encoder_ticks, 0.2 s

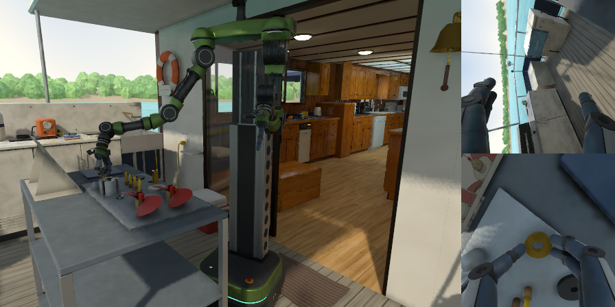R joints 41 28 53 38 -67 105, 556 -547 55, -1 0 -100, -92 -40 1, 35, tips 0 -27 145, 12 26 146, -12 25 146. L joints 13 -14 140 0 -98 0, 496 313 331, 91 20 -37, -36 -8 -93, 126, tips 0 75 145, 12 -74 147, -12 -74 147. Torso joints 798. Base. Camera 1489 743 456, -86 -47 -20, -48 87 0
2510,2367,2655,2486,1288,3244,35,0,-27,145,12,26,146,-12,25,146,2190,1885,3645,2047,938,2047,126,0,75,145,12,-74,147,-12,-74,147,798,0,0,2048

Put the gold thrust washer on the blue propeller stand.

2514,2364,2671,2483,1275,3249,21,0,-19,143,12,20,145,-12,20,145,2191,1885,3645,2048,938,2047,126,0,75,145,12,-74,147,-12,-74,147,798,0,0,2048
